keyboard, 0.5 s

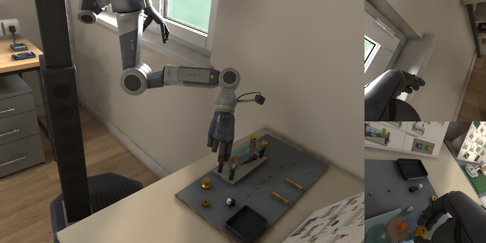R 175 582 757, 0 100 1, -14 1 -99, 15, tips 16 32 124, 23 61 125, 6 61 125, -10 40 63, -21 40 57. L -106 419 1399, -17 98 -1, -98 -18 -7, 96, tips 15 12 123, 21 -106 124, 4 -106 125, -13 -107 122, -28 -104 102. Base. Camera 671, 4 53 85, 100 -8 0

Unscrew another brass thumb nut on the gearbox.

R> r1 s1 q48 x14 thumb 0 -4 2 index 0 2 1 middle 0 2 2 ring 0 0 -2 little 1 1 -1
